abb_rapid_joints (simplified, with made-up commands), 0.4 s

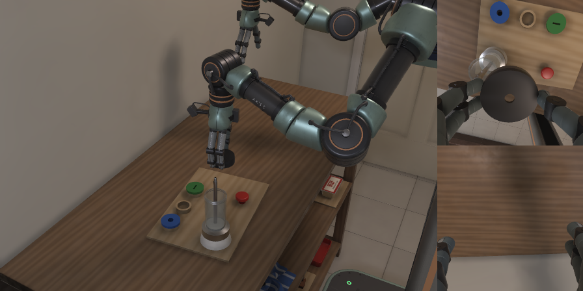R joints 48 -18 66 -13 -115 -82, 615 -86 307, 0 0 -100, 0 100 0, 126, tips 0 -75 146, 12 74 147, -12 74 147. L joints 9 46 104 49 -109 114, 443 436 250, 0 0 -100, 22 -98 0, 59, tips 0 38 145, 12 -38 147, -12 -38 147. Torso joints 927. Base. Camera -33 1335 928, 40 -74 -54, -88 -47 0
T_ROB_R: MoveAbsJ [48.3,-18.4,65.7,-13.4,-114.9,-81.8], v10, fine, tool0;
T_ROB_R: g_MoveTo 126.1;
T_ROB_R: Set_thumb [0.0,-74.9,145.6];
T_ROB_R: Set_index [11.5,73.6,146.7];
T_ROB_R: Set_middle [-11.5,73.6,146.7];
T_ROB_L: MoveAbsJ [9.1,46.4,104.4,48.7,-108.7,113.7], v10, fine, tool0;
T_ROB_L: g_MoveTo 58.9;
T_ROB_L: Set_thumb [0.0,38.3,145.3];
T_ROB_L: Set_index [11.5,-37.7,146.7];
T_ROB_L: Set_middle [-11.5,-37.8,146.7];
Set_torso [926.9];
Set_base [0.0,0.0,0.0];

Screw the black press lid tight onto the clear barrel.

T_ROB_R: MoveAbsJ [48.3,-18.3,65.6,-13.3,-114.8,-81.8], v10, fine, tool0;
T_ROB_L: MoveAbsJ [4.9,55.6,99.9,56.5,-100.4,122.3], v150, fine, tool0;
T_ROB_L: g_MoveTo 44.0;
T_ROB_L: Set_thumb [0.0,15.8,140.4];
T_ROB_L: Set_index [11.5,-19.3,143.7];
T_ROB_L: Set_middle [-11.5,-19.3,143.7];
Set_base [0.0,0.1,0.0];
